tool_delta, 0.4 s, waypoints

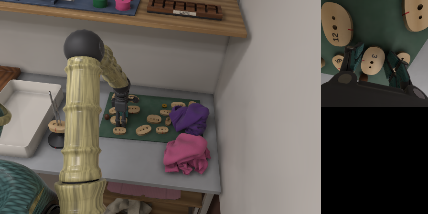R -123 1030 1023, 0 100 0, -7 0 -100, 66. Base. Camera 1058, 5 67 74, 100 -8 0

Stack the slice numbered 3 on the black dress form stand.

R500500502500500500500 B500500500
